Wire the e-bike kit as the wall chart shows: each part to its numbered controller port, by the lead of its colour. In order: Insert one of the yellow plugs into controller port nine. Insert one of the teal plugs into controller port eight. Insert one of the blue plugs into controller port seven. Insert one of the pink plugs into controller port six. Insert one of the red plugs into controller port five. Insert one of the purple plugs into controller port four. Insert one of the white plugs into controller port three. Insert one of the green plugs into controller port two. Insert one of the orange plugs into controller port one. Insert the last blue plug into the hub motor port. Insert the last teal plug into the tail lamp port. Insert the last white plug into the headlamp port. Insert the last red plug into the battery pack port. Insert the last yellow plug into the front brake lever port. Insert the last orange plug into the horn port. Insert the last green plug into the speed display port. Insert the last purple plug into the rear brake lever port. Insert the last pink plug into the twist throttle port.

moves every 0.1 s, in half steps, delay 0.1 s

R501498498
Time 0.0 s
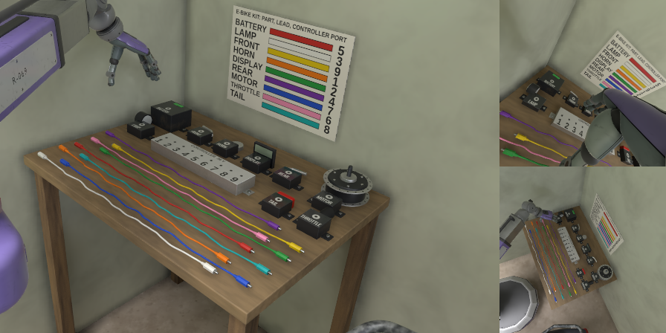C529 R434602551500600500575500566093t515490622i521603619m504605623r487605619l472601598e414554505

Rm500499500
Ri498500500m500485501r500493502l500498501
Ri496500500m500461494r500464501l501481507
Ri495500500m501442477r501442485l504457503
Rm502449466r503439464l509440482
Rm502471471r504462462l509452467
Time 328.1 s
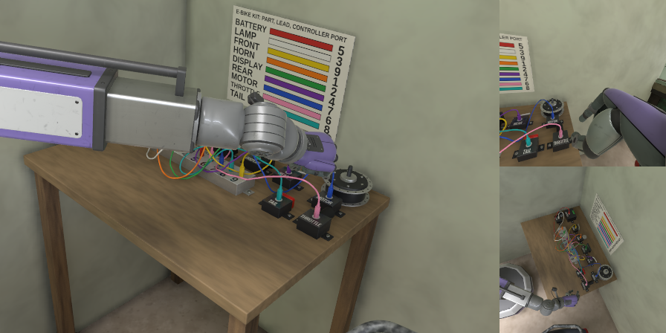C529 R540603453500581558595482524007t516529622i515567623m506536586r492531579l482532571e489567412

done
